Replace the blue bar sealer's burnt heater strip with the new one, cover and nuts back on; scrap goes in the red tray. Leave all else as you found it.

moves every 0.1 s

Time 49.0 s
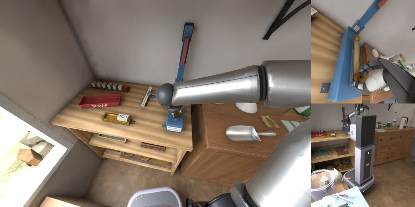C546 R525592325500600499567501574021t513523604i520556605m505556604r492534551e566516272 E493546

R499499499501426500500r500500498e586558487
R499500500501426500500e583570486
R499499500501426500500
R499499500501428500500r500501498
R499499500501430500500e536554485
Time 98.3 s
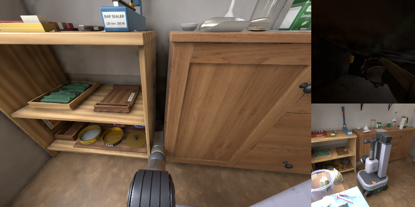C535 R517683420556567548446486583000t528566579i524592602m505534554r492531549e503630310 E414535

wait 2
R500503500e500504500
R500510500e500511500
R500518500e500519500
R500521500e500522500
R500518500e500520500
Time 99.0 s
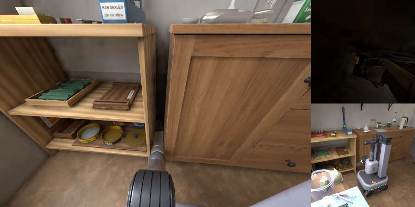C535 R517683420556567548446486583000t528566579i524592602m505534554r492531549e503629310 E414535

hold
hold
hold
hold
R500500502
R499499505
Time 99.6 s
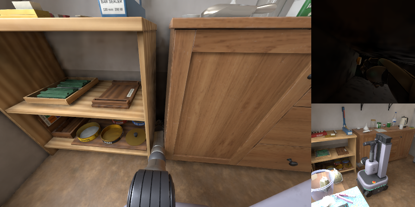C535 R517683420556567548446486583000t528566579i524592602m505534554r492531549e503630310 E414535

R499499507
R499498507
R499499505
hold
R500499501
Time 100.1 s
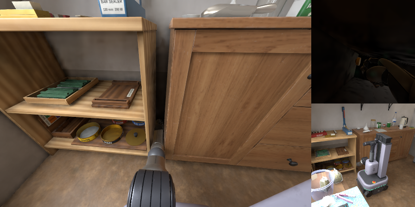C535 R517683422556567548446486583000t528566579i524592602m505534554r492531549e502626314 E414535

hold
hold
hold
R500502500e501503501
R500507500e500507501
R500509500e500510500
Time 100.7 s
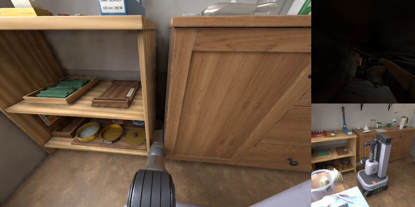C535 R517683422556567548446486583000t528566579i524592602m505534554r492531549e502626314 E414535

R500506500
R500502500
hold
hold
hold
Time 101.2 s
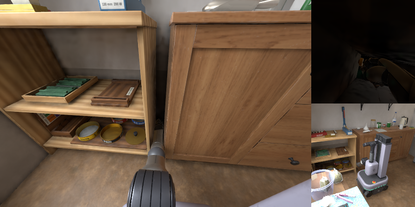C535 R517683422556567548446486583000t528566579i524593602m505534554r492531549e502626314 E414535

hold
B500502500
B500510500
Ri501499501 B500522500
Ri502498501 B500529500
B500524500
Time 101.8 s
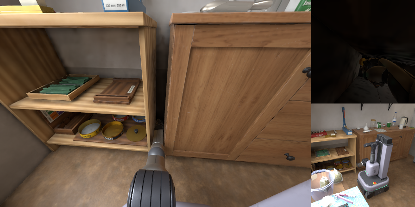C535 R517683422556567548446486583000t528566579i524593602m505534554r492531549e502626314 E414535

hold
Ri499500500
hold
hold
hold
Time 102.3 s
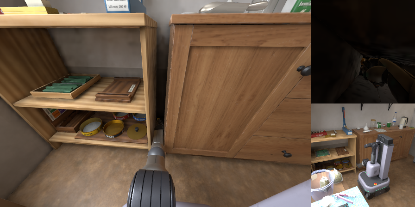C535 R517683422556567548446486583000t528566579i524592602m505534554r492531549e502626314 E414535

hold
hold
hold
R500498500
R500494500e500495500
R500491500e500492500
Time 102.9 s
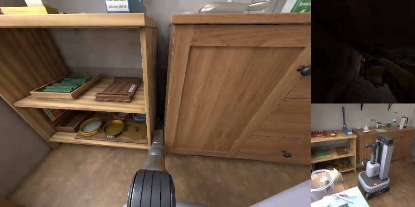C535 R517683422556567548446486583000t528566579i524592602m505534554r492531549e502626314 E414535

Re500492500
hold
hold
R500498500
hold
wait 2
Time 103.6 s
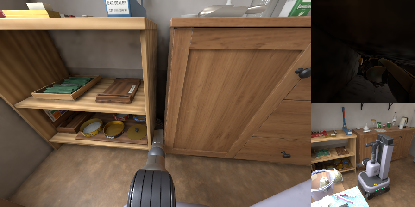C535 R517682422556567548446486583000t528566579i524592602m505534554r492531549e502626314 E414535

B500498500
B500488500
B500475500
B500468500
B500475500
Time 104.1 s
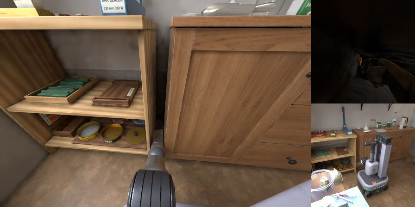C535 R517683422556567548446486583000t528566579i524592602m505534554r492531549e502626312 E414535

B500489500
hold
hold
hold
hold
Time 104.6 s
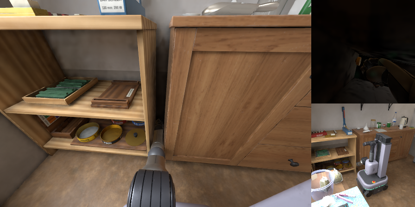C535 R517682422556567548446486583000t528566579i524592602m505534554r492531549e502626314 E414535

hold
R500499502
R500499504
R499499504
R499499502
hold
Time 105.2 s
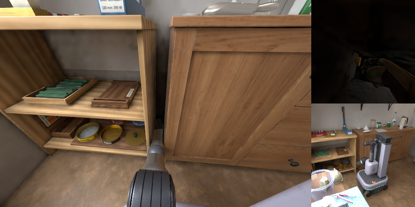C535 R517683424556567548446486583000t528566579i524592602m505534554r492531549e502624316 E414535

hold
hold
R500501500
R500505500e500505501
R500509500e500510500
R500508500e501512499
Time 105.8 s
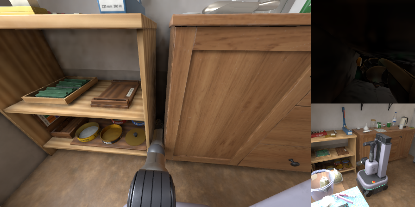C535 R517683424556567548446486583000t528566579i524592602m505534554r492531549e502624317 E414535

Re501507500
Ri501500500
hold
R500500499
hold
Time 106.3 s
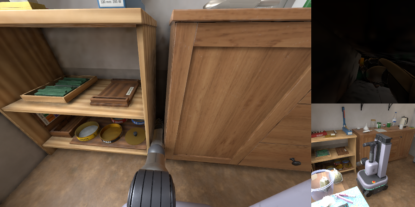C535 R517682424556567548446486583000t528566579i523593602m505534554r492531549e502624316 E414535

R500500499
hold
Ri502498500 B500501500
B500502500
B500504500
B500505500
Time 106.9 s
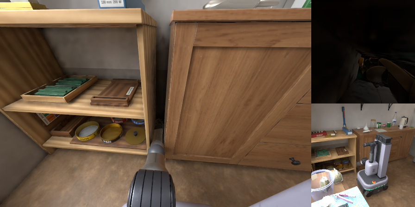C535 R517682424556567548446485583000t528566579i523593601m505534554r492531549e502624316 E414535

Ri502497501 B500507500
B500508500
Ri503497501 B500509500
Ri503496502 B500509500
B500510500
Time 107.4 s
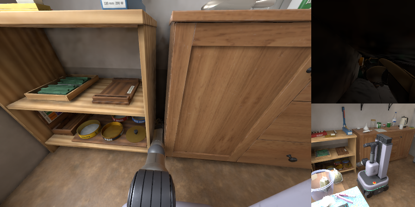C535 R517682424556567548446485583000t528566579i524594601m505534554r492531549e502624316 E414535

B499510500
B499511500
B500510500
Ri502495501 B500510500
B500509500
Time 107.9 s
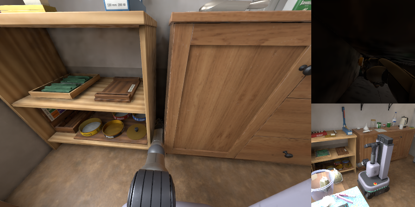C535 R517682424556567549446485583000t528566579i524593602m505534554r492531549e502624316 E414535

B500509500
B500508499
Ri502496502 B500507499
B500505500
B500504500
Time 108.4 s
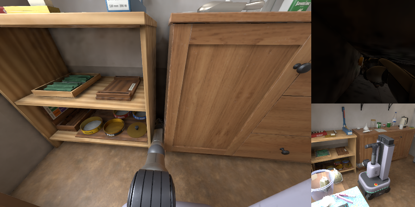C535 R517682424556567549446485583000t528566579i524592602m505534554r492531549e502624316 E414535

hold
hold
Ri501496501
hold
hold
R500499500500500500500 B500502500
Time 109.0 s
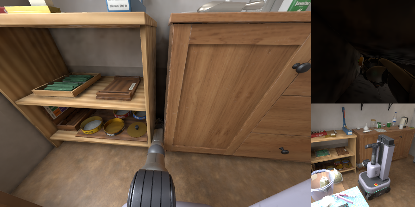C535 R517682424556567549446485583000t528566579i524592602m505534554r492531549e502624316 E414535

B500511500
B501525500
B501541501
Ri502497501 B502550501
B501552501
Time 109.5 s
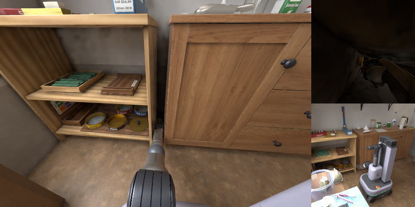C535 R516682424556567549446485583000t528566579i524591603m505534554r492531549e502624316 E414535

Ri502499500 B501545500
B501532500
B501516500
Ri501500500
hold
